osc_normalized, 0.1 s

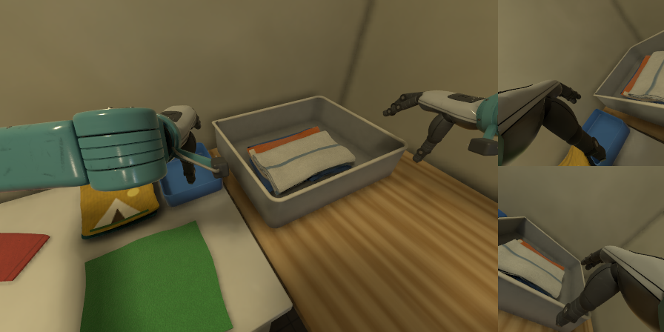R 552 -378 245, 41 6 -91, 90 16 41, 96, tips 16 -12 123, 21 106 124, 4 106 126. L 538 67 244, 41 -2 -91, -91 5 -41, 96, tips 15 12 123, 21 -106 124, 4 -106 125. Base. Head -6 41. Camera 188 -8 502, 75 -7 -66, -10 -100 0

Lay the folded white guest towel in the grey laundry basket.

[-0.060, -0.003, 0.010, -0.002, -0.011, -0.024, -1.00, 0.000, 0.000, 0.000, 0.000, 0.000, 0.000, 0.000, 0.000, 0.000, -0.023, 0.091, 0.009, -0.010, -0.016, -0.016, -1.00, 0.000, 0.000, 0.000, 0.000, 0.000, 0.000, 0.000, 0.000, 0.000, 0.000, 0.000, 0.000, 0.000, 0.000]
